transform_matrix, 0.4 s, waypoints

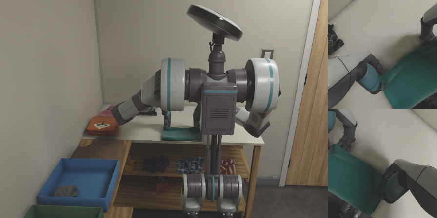R 625 22 839, -59 1 -81, 81 6 -58, 26, tips 21 35 153, 30 81 155, 6 81 154. L 650 236 834, -60 1 -80, -80 8 60, 25, tips 21 -35 153, 30 -81 155, 6 -80 155. Base. Camera -1253 176 1815, 91 4 -41, 4 -100 0
right matrix: -0.048 0.809 -0.586 0.625 0.998 0.063 0.005 0.022 0.041 -0.585 -0.810 0.839; gripper: 0.026; thumb: 0.021 0.035 0.153; index: 0.030 0.081 0.155; middle: 0.006 0.081 0.154
left matrix: -0.068 -0.798 -0.598 0.650 -0.997 0.075 0.012 0.236 0.036 0.597 -0.801 0.834; gripper: 0.025; thumb: 0.021 -0.035 0.153; index: 0.030 -0.081 0.155; middle: 0.006 -0.080 0.155
base: 0.000 0.000 0.000

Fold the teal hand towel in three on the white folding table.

right matrix: -0.049 0.819 -0.571 0.626 0.998 0.062 0.004 0.022 0.039 -0.570 -0.821 0.839; gripper: 0.027; thumb: 0.022 0.034 0.154; index: 0.030 0.081 0.154; middle: 0.006 0.082 0.154
left matrix: -0.068 -0.809 -0.583 0.650 -0.997 0.077 0.010 0.236 0.036 0.582 -0.812 0.833; gripper: 0.028; thumb: 0.021 -0.034 0.153; index: 0.030 -0.082 0.155; middle: 0.006 -0.082 0.154
